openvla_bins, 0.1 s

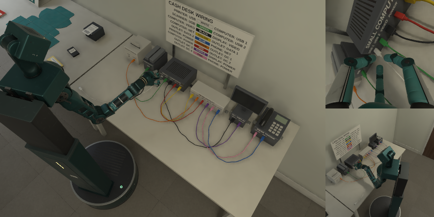R -41 -201 1556, 45 -12 89, -42 85 33, 23, tips 0 -19 152, 18 10 153, -17 10 152. Base. Camera 1292, -3 -53 -85

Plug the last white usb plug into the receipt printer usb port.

127 129 127 128 128 128 48 128 125 129 129 129 128 125 129 129 128 128 128
